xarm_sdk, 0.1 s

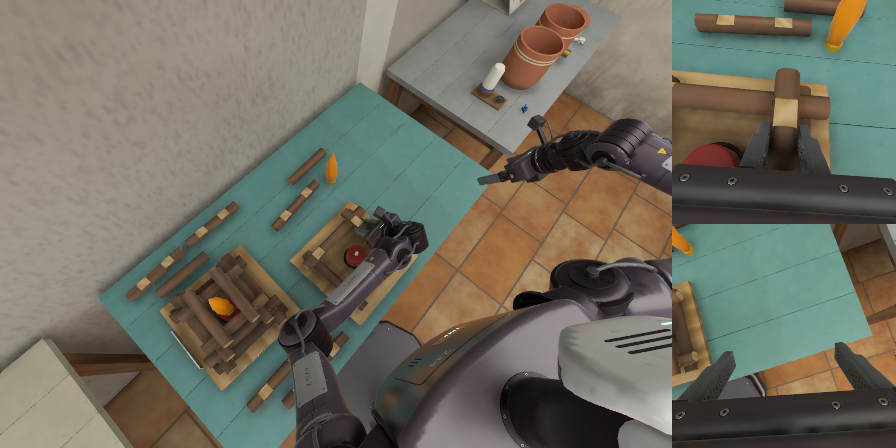R 360 -481 266, 43 5 -90, 3 -100 -4, 110. L 470 -143 73, 65 18 -74, 27 -96 0, 29. Base. Camera 231 167 964, 30 -25 -92, -54 -84 5
right.set_servo_cartesian([360.1, -481.1, 265.8, -177.3, -25.6, 0.7])
right.set_gripper_position(850)
left.set_servo_cartesian([470.5, -143.2, 73.0, 180.0, -42.1, 15.8])
left.set_gripper_position(226)
base.move(0.0, 0.0, 0.0)

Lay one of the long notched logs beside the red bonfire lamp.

right.set_servo_cartesian([360.4, -481.1, 265.6, -177.3, -25.6, 0.7])
left.set_servo_cartesian([470.6, -143.1, 71.9, 180.0, -42.2, 15.8])
left.set_gripper_position(404)
